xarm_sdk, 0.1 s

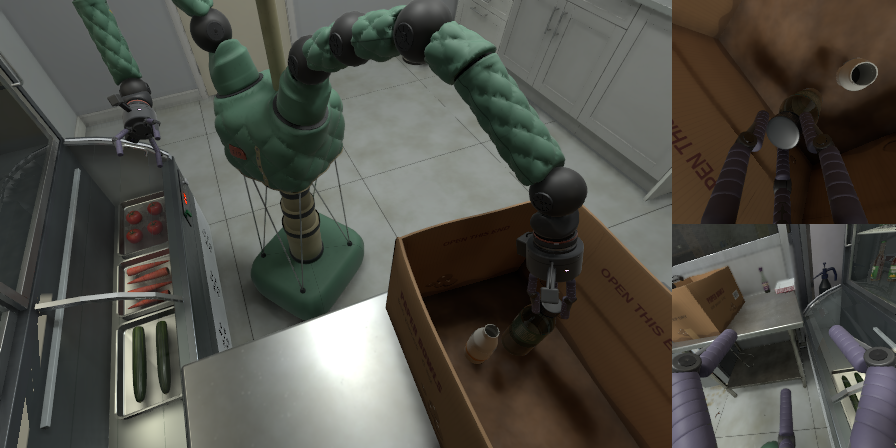R 425 -69 264, 57 80 -17, 81 -50 32, 102. L 275 896 206, 16 37 -92, 59 -78 -21, 40. Camera 733 749 852, -50 -37 -78, -55 83 -5
right.set_servo_cartesian([424.7, -69.5, 264.3, 118.5, -68.9, 117.9])
right.set_gripper_position(849)
left.set_servo_cartesian([275.3, 895.7, 206.0, -167.2, -20.2, 32.7])
left.set_gripper_position(334)

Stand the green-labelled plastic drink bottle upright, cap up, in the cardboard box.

right.set_servo_cartesian([424.7, -69.5, 264.3, 118.3, -68.9, 118.1])
left.set_servo_cartesian([275.6, 895.3, 205.8, -167.3, -20.2, 32.6])
left.set_gripper_position(668)
